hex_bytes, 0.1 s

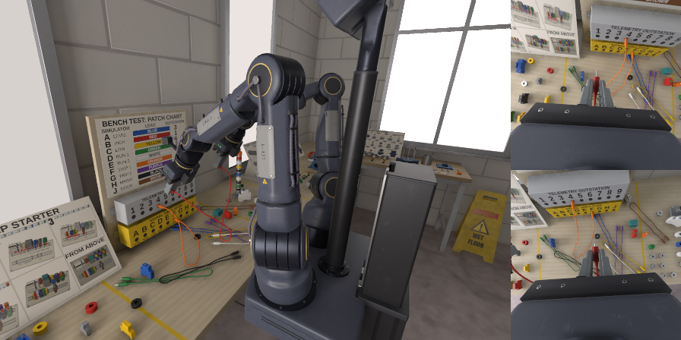R -133 294 928, -43 86 26, 51 -1 86, 11. L -268 333 762, -49 82 29, 51 0 86, 11. Base. Camera 679, 1 32 95, 100 -4 0

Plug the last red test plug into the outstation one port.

80E8008128027F6801FFF80C8008138037F6802FF09407B17FE
